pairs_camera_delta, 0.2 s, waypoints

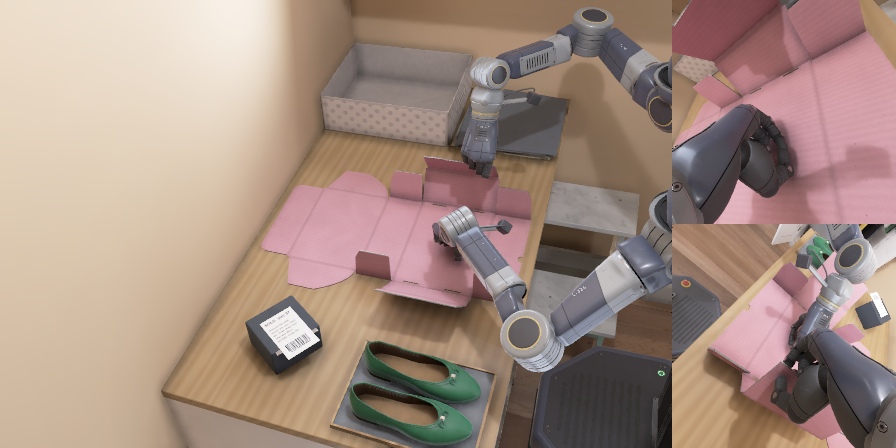R 357 -126 1638, 16 56 82, -27 82 -50, 0, tips 20 34 107, 20 50 108, 6 46 63, -10 43 56, -22 42 51. L 288 71 1652, 9 71 70, 0 70 -71, 0, tips 18 -39 104, 20 -50 105, 7 -45 63, -11 -43 56, -22 -42 51. Base. Camera 2009, -9 -72 -69

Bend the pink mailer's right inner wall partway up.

R: position x=+2 y=-13 z=+12 rotation rx=-0.1 ry=+0.1 rz=+0.2 thumb thumb_x=+1 thumb_y=+0 thumb_z=+0 index index_x=+1 index_y=-3 index_z=-2 middle middle_x=+0 middle_y=+0 middle_z=+1 ring ring_x=+0 ring_y=+0 ring_z=+0 little little_x=+1 little_y=+0 little_z=+0 | L: position x=+1 y=+13 z=+8 rotation rx=-1.2 ry=-0.2 rz=-0.2 thumb thumb_x=+2 thumb_y=-12 thumb_z=-5 index index_x=+2 index_y=+10 index_z=-4 middle middle_x=+0 middle_y=+0 middle_z=+1 ring ring_x=+0 ring_y=+0 ring_z=+1 little little_x=+0 little_y=+0 little_z=+0 | base forward=+1 left=+0 turn_left=+0.0
